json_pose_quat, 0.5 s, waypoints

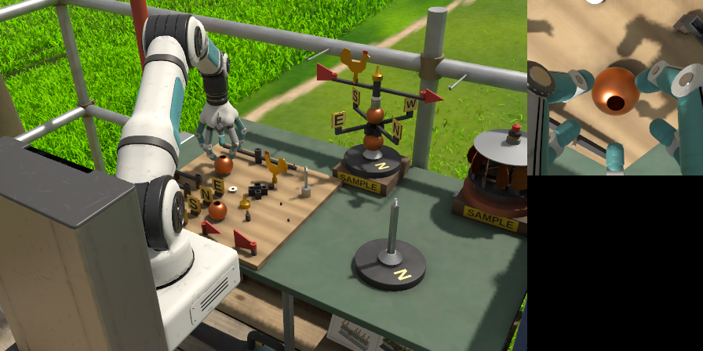R 657 320 93, 0 0 -100, 26 97 0, 68, tips 0 -42 147, 39 -13 147, 25 34 147, -25 34 147, -40 -13 147. Base. Camera -421 -590 901, 68 49 -54, 56 -83 -5
{"arm": {"position": [0.657, 0.320, 0.093], "rotation": [0.001, -0.132, -0.991, 0.000], "gripper": 0.068, "thumb": [0.000, -0.042, 0.147], "index": [0.039, -0.013, 0.147], "middle": [0.025, 0.034, 0.147], "ring": [-0.025, 0.034, 0.147], "little": [-0.040, -0.013, 0.147]}, "base": [0.000, 0.000, 0.000]}

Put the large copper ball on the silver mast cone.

{"arm": {"position": [0.656, 0.319, 0.046], "index": [0.040, -0.013, 0.146], "middle": [0.025, 0.033, 0.147], "ring": [-0.024, 0.034, 0.147], "little": [-0.040, -0.013, 0.146]}}
